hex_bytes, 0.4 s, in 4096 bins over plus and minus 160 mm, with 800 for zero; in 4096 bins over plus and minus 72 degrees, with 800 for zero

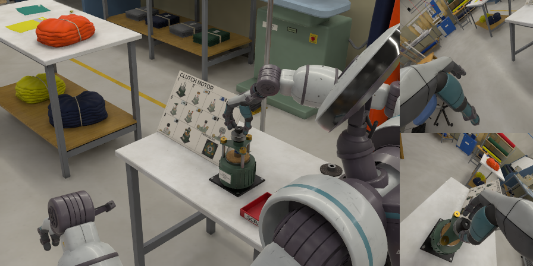R 142 921 1661, 1 100 0, -68 1 73, 46, tips 21 25 153, 34 91 154, 9 91 155. L -349 923 982, 0 100 0, 69 0 -73, 119, tips 21 14 152, 30 -130 154, 6 -130 154. Base. Camera 1924, 0 49 87, 100 0 0

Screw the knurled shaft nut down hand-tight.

8698D47FB8008008009D0800800800800800800800800800800800800800800800000800800800800800800800800800800800800
